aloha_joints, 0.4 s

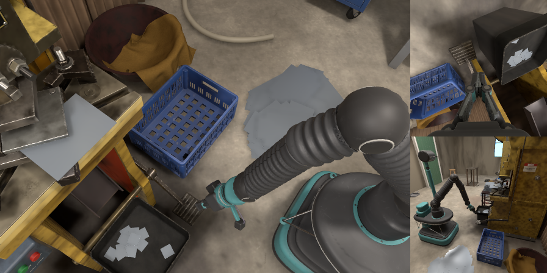R joints -31 36 129 -3 -15 47, 515 276 331, 42 27 -87, 15 92 36, 0. Torso joints 122. Camera 376 523 1332, 24 -40 -89, -81 -58 4
[-0.539, 0.632, 2.247, -0.051, -0.257, 0.829, 0.00, 0.122]

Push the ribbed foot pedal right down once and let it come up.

[-0.509, 0.911, 2.122, -0.002, -0.425, 1.014, 0.00, 0.122]
